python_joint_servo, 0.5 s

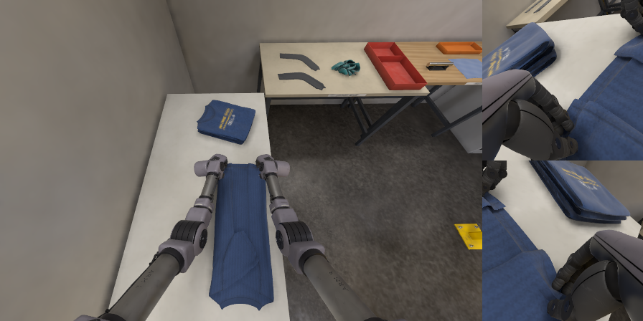R joints 30 -10 45 11 -40 -24, 617 -109 19, 0 8 -100, 93 37 3, 12, tips 15 32 125, 21 58 126, 5 58 125, -12 57 122, -30 57 110. L joints 30 -11 44 11 -39 -24, 619 102 19, 1 -9 -100, -93 38 -4, 10, tips 15 -33 125, 21 -56 126, 5 -59 126, -12 -58 122, -30 -59 109. Torso joints 612. Base. Head 0 63. Camera 224 0 886, 45 0 -89, 0 -100 0
right.servo_j([0.518, -0.179, 0.789, 0.187, -0.694, -0.426])
right.gripper.move(0.012)
right.move_thumb(0.015, 0.032, 0.125)
right.move_index(0.021, 0.058, 0.126)
right.move_middle(0.005, 0.058, 0.125)
right.move_ring(-0.012, 0.057, 0.122)
right.move_little(-0.030, 0.057, 0.110)
left.servo_j([0.529, -0.187, 0.765, 0.186, -0.677, -0.425])
left.gripper.move(0.010)
left.move_thumb(0.015, -0.033, 0.125)
left.move_index(0.021, -0.056, 0.126)
left.move_middle(0.005, -0.059, 0.126)
left.move_ring(-0.012, -0.058, 0.122)
left.move_little(-0.030, -0.059, 0.109)
torso.move(0.612)
base.move(0.000, 0.000, 0.000)
head.move(0.002, 1.101)

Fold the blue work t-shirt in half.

right.servo_j([0.494, -0.177, 0.818, 0.188, -0.703, -0.429])
right.gripper.move(0.000)
right.move_thumb(0.015, 0.042, 0.124)
right.move_index(0.020, 0.047, 0.125)
right.move_middle(0.005, 0.048, 0.125)
right.move_ring(-0.011, 0.047, 0.121)
right.move_little(-0.029, 0.049, 0.110)
left.servo_j([0.502, -0.185, 0.800, 0.187, -0.690, -0.429])
left.gripper.move(0.000)
left.move_thumb(0.015, -0.036, 0.124)
left.move_index(0.020, -0.047, 0.125)
left.move_middle(0.005, -0.048, 0.125)
left.move_ring(-0.011, -0.047, 0.121)
left.move_little(-0.029, -0.051, 0.109)
